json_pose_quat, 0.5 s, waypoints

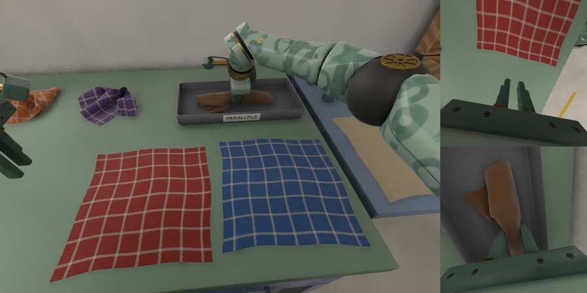R 742 -105 902, 44 -1 -90, 90 0 44, 30. L 423 317 1000, 0 0 -100, -100 0 0, 16. Base. Head -5 48. Camera 183 -7 1283, 67 -6 -74, -9 -100 0
{"right": {"position": [0.742, -0.105, 0.902], "rotation": [0.162, 0.690, 0.689, 0.154], "gripper": 0.030}, "left": {"position": [0.423, 0.317, 1.000], "rotation": [0.000, 0.707, -0.707, 0.002], "gripper": 0.016}, "base": [0.000, 0.000, 0.000], "head": [-0.088, 0.838]}

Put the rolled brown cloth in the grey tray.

{"right": {"position": [0.713, -0.105, 0.896], "rotation": [0.108, 0.699, 0.700, 0.098], "gripper": 0.000}, "left": {"rotation": [0.000, 0.707, -0.708, 0.002]}}
